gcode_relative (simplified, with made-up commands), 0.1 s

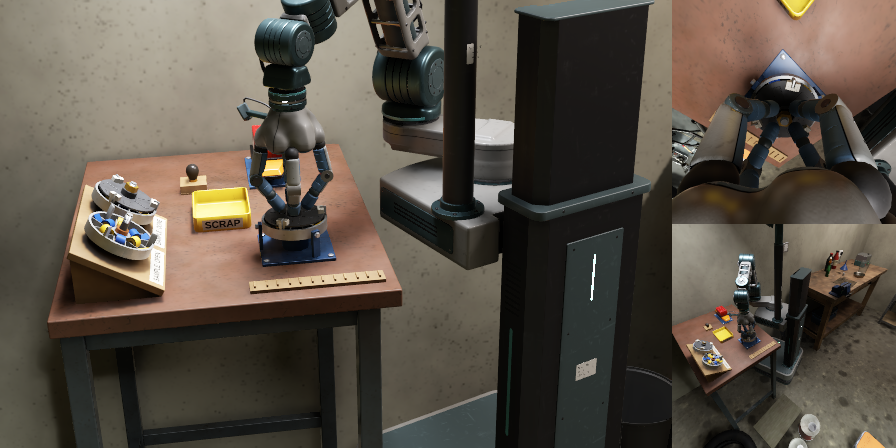R 30 428 87, 0 0 -100, -40 -92 0, 25, tips 0 -22 157, 22 0 158, 0 22 157, -22 0 157. Base. Camera -1363 1110 714, 81 -44 -40, -49 -87 -3

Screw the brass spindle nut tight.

G91 G1 X-0.5 Y-0.1 Z0.4 A0.0 B0.0 C8.9 S25.5
